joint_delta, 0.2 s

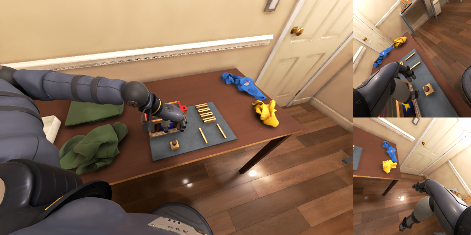R joints -42 87 89 107 92 -100 14, 385 -487 381, 0 0 -100, 100 0 0, 96, tips 15 -12 123, 21 106 124, 4 106 125, -13 107 122, -28 104 102. L joints 98 66 -104 136 74 -48 22, 397 143 133, 0 0 -100, -59 81 0, 29, tips 15 -25 124, 24 -69 125, 6 -69 125, -10 -40 65, -22 -40 58. Torso joints 631. Base. Head 21 49. Camera 122 27 559, 61 23 -76, 35 -93 0

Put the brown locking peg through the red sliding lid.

R498495498505499504500500 L448490462489409543529501t500500500i500500500m500500500r500500501l501500501 T504 B500500500
